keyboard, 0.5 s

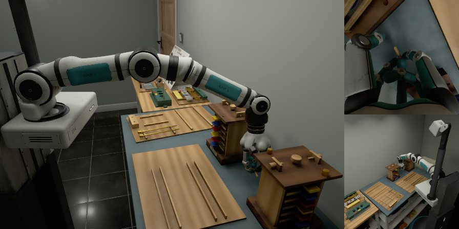R 304 586 732, 5 98 -17, -23 17 96, 51, tips 0 -66 148, 14 -3 147, -12 -17 93, 8 -11 123, -14 -6 147. Base. Camera 647, 0 44 90, 100 1 0

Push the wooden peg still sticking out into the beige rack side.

> a1 r40
